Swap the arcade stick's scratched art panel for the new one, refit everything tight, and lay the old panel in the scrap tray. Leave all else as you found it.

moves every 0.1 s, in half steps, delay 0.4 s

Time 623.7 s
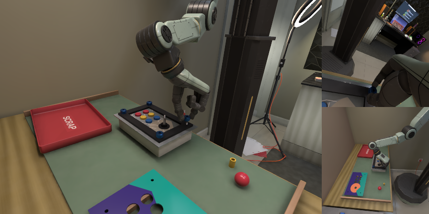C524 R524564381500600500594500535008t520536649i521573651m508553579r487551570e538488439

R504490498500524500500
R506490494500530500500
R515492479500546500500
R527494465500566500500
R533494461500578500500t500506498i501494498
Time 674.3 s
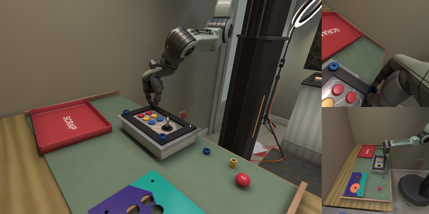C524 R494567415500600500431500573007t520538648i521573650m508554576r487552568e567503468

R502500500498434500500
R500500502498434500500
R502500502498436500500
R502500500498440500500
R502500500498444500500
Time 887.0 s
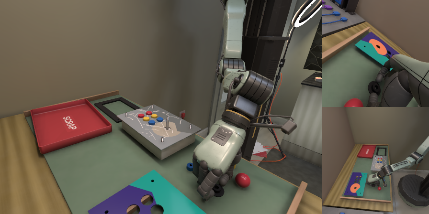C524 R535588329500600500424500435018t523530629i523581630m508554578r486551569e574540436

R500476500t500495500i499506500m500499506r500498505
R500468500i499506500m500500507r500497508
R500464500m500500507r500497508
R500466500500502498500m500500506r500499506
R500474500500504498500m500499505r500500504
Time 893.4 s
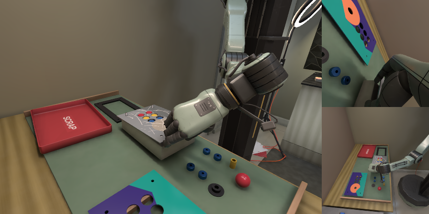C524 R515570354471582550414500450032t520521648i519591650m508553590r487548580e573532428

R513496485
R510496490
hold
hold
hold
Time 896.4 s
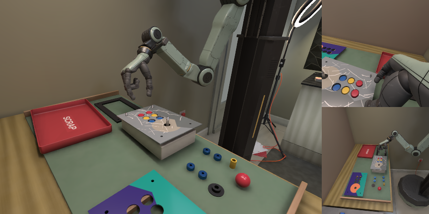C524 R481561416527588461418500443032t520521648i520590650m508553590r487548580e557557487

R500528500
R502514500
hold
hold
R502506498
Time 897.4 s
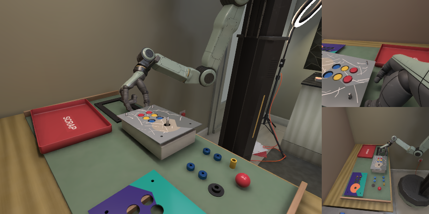C524 R480577418533582453418500443032t520521648i520590650m508553590r487548580e562559491

R502488496
R500484498
R500480500
R500478500
R500480500t501501501
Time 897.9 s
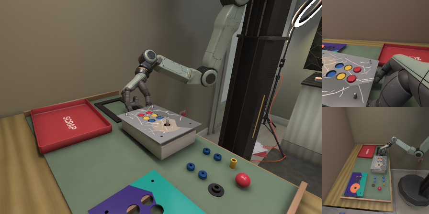C524 R482577416532582453418500443032t519521648i520590650m508553590r487548580e563559490

R500484500
R500490500
R500494498
R498496498
R496498500
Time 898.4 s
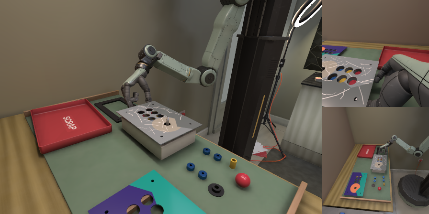C524 R482571416532582453418499443031t519521649i520590650m508553590r487548580e561559490

R494498506
R494496508
R496498506
hold
hold
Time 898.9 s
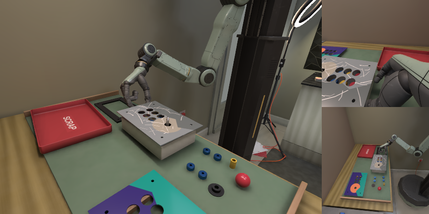C524 R481570417533582453418500443031t520522649i520590650m508553590r487548580e560558490

hold
R500486500t500496499i500503500
R500472498502498502500t500494499i500506500
R504470496506498504500
R514474489508498506500t500496500
R537476471517494513500
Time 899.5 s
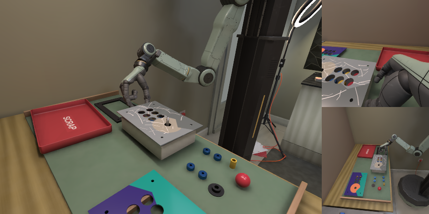C524 R480570417533582453418500443031t520522649i520590650m508553590r487548580e559558490

R558476454527492521500
R568484447531492525500
R568492447531490525500
R566496447531490525500
R566498447529492525500
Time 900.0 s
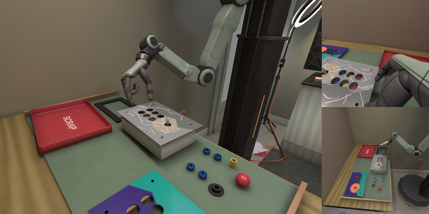C524 R488562411525591466421499439041t519515648i520596650m508553590r487548580e560558485

R564500452525492523500
R549502464517494515500
R529502479508496508500
R512504492
R504504496
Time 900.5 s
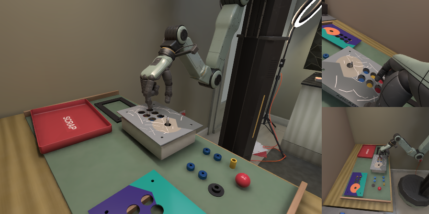C524 R504561400505600492426498433041t519515648i520596650m508553590r487548580e568558476

R500502498500500500500
hold
hold
hold
R500508502
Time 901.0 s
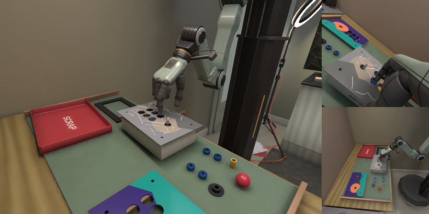C524 R509562396499600498427498431041t519515648i520596650m508553590r487548580e570558475

R500516502
R500518500500498500500
R500516500
R500514502
R500510500
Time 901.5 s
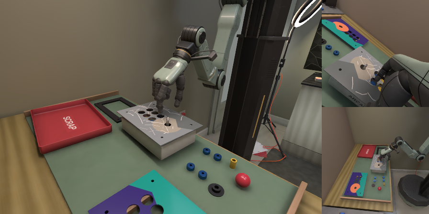C524 R509563396499600499427498431041t519515648i520596650m508553590r487548580e570558476

R500506500
hold
hold
R500500500
hold
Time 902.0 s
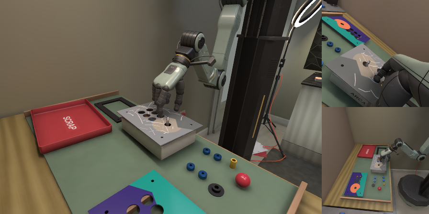C524 R509567396499600499428498431041t519515648i520596650m508553590r487548580e572559478

hold
R500502498t500505500i500497500
R500504498t500506500i500495500
Rt500506500
Rt500499500i500495500
Rt500498500i499500500
Rt501508499i501492499m500500498r500500499
Rt501519497i502483497m500499496r500500496
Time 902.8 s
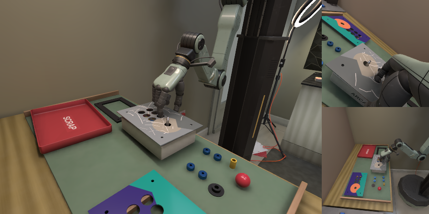C524 R509568395499600499428498431035t519519649i520593650m508553590r487548580e572559478

Rt502527495i503475495
Rm500500496r500500496
Rt501525495i503474495m500500496r500500497
Rm500500496r500500497
Rm500500496r500500497
Rt502526495m500500496r500501497
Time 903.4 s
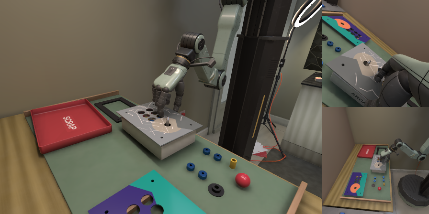C524 R509568395498600498428498431031t520522648i519590649m508552586r487548576e572559478

hold
Rm500500496r500501497
hold
R500498502m500501497r500501497
R500494502
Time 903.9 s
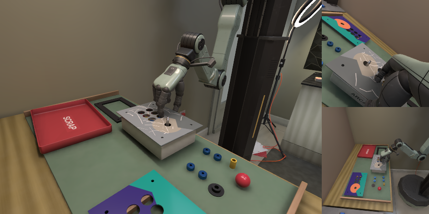C524 R509568395498600498428498431031t519521648i519590650m508552580r487549572e572559478

R500490502
R500486504m500501500r500501499
R500478506
R500470504
R500464502
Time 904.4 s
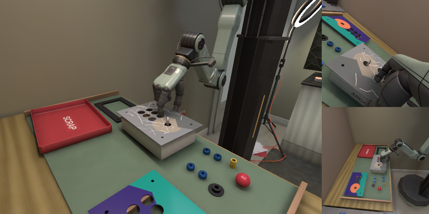C524 R509567396499600499428498431031t519522649i519590650m508553576r487550568e572559477

R500464500
R500476500
hold
hold
hold
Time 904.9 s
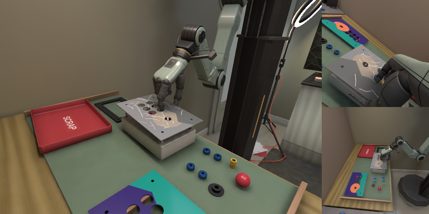C524 R510560397499600499428498431032t519522649i519590650m508554576r487551567e569558474

R500496500
R500494500
R496494500
R492494502
R484496505
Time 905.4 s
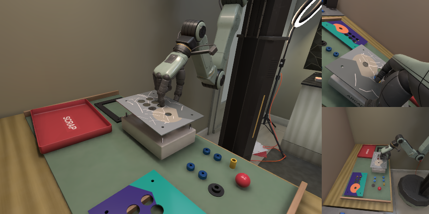C524 R510558397499600499428498431032t519522649i519590650m508554576r487551567e568557473

R470498505
R446500510
R426502515500502500500
R417502517
R415500517500500500500
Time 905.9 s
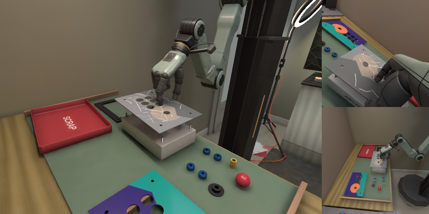C524 R507557397499600499428498431032t519522649i519590650m508554576r487551567e566556472

R417500517502502500500
R419502517
R417502517500500500500
R417500517500500500500
R417500515500502500500
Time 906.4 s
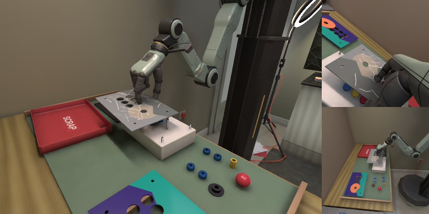C524 R483557402500600500427500431032t519522649i519590650m508554576r487551567e554552470

R419502517500502500500
R417502517
R417500517500502500500
R417500515
R417502515
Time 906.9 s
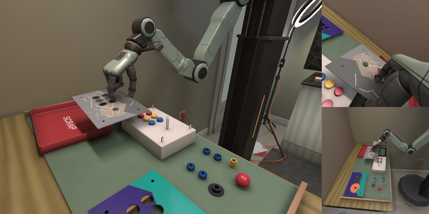C524 R462558406502600501427502432032t519522649i519590650m508554576r487551567e540545469

R419504515502502502500
R421508515
R430516513500500500500
R444522512
R462524507
